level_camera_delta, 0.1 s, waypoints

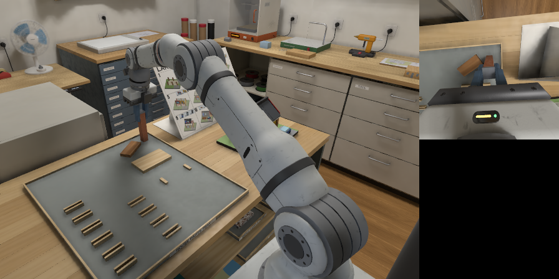R -249 474 938, -10 99 9, 69 0 73, 23. Base. Camera 585, 0 52 85, 100 -1 0

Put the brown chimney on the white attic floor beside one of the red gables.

R502485499500500500477 B499500500
